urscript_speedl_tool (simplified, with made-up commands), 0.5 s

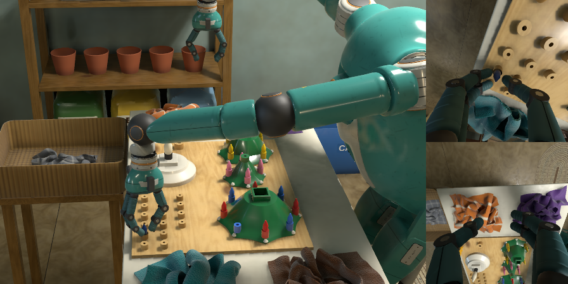R -13 750 1993, 0 100 0, 99 0 10, 47, tips 0 -32 145, 12 32 147, -12 31 147. L -149 909 1298, 0 98 -19, 88 9 47, 16, tips 0 17 146, 12 -16 147, -12 -15 147. Base. Camera 1714, 0 47 88, 100 -1 0

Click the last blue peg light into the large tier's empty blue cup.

right: speedl(in_tool([0.000, 0.000, 0.000, 0.00, 0.00, 0.00]), a=5)
right: rq_move(160)
right: set_thumb([0.000, 0.000, 0.000])
right: set_index([0.000, 0.000, 0.000])
right: set_middle([0.000, 0.000, 0.000])
left: speedl(in_tool([0.000, 0.001, 0.001, 0.00, 0.00, 0.00]), a=5)
left: rq_move(255)
left: set_thumb([0.000, -0.006, -0.002])
left: set_index([0.000, 0.004, -0.002])
left: set_middle([0.000, 0.008, -0.002])
set_base([0.000, 0.000, 0.000])
